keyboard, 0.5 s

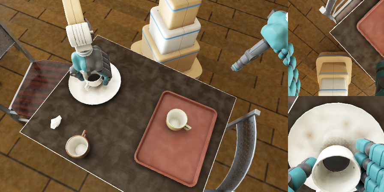R -193 836 495, 0 100 0, 98 0 20, 73, tips 0 -50 180, 43 48 183, 14 48 183, -14 49 183, -43 48 183. L 443 600 444, 0 100 0, -93 0 -36, 156, tips 0 97 180, 43 -93 183, 14 -93 183, -14 -93 183, -43 -93 183. Camera 1656, 4 90 43, 100 -5 0

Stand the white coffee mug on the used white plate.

R> f3 z2 thumb 0 -18 3 index 0 10 1 middle 0 9 1 ring 0 10 1 little 0 9 1
